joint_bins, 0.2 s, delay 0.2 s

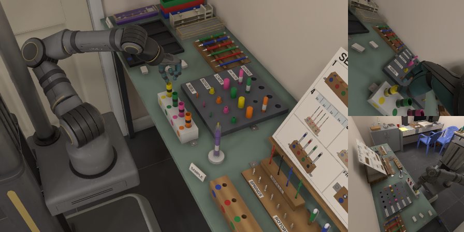R joints 71 -72 51 136 72 72 -40, 365 90 95, 0 0 -100, 100 1 0, 5, tips 14 27 105, 13 52 106, 6 37 58. Torso joints 401. Base. Camera 57 -767 872, 24 65 -72, 92 -38 -4

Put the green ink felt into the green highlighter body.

159 145 152 103 134 119 123 34 128 128 128 128 128 128 128 128 128 128 128 128 128
